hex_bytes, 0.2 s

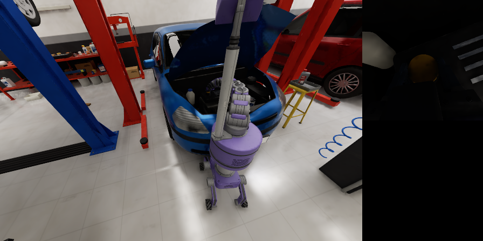R 308 791 1502, -3 68 73, 100 0 5, 57. Base. Camera 1586, -5 65 76, 100 8 0

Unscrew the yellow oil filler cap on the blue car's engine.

7FF7FD80694D7FE6C8807802803804
